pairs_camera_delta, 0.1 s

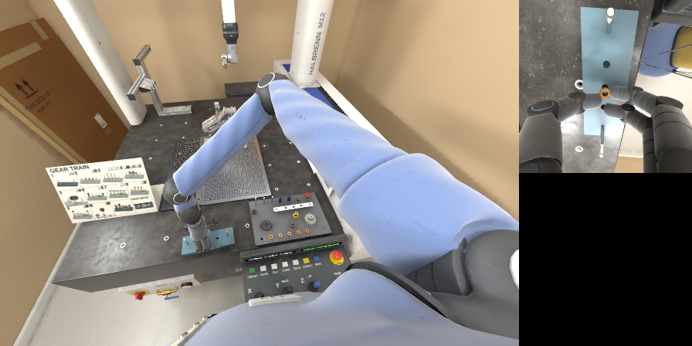R -251 303 842, 0 66 76, 21 74 -64, 6, tips 0 -17 159, 15 15 161, -15 9 159. Base. Camera 873, 0 -66 -75

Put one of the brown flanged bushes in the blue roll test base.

position x=+1 y=+6 z=+6 rotation rx=-0.2 ry=+0.0 rz=-0.1 grip=-6 thumb thumb_x=+0 thumb_y=+4 thumb_z=-2 index index_x=+0 index_y=-5 index_z=-2 middle middle_x=+0 middle_y=+1 middle_z=+0 | base forward=+0 left=+0 turn_left=+0.0
